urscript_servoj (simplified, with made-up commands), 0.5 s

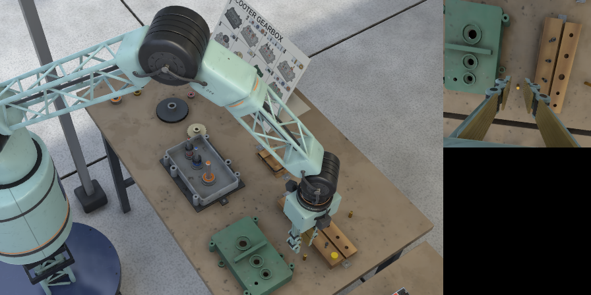R joints 46 51 90 1 41 43, 622 -621 83, -1 2 -100, 100 0 -1, 30. Torso joints 154. Camera 6 -1146 1547, 33 50 -80, 84 -55 0
servoj([0.8113, 0.8897, 1.5649, 0.0091, 0.7100, 0.7550])
rq_move(211)
set_torso([0.154])

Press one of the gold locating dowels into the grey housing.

servoj([0.8222, 0.9195, 1.5312, -0.0019, 0.6912, 0.7533])
